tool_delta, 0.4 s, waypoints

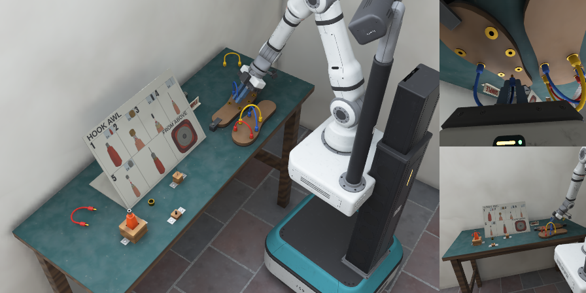R 44 1424 1570, -55 79 -26, 49 5 -87, 11. Base. Camera 1486, -1 73 68, 100 2 0

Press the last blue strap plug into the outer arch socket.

R503514499488506494489
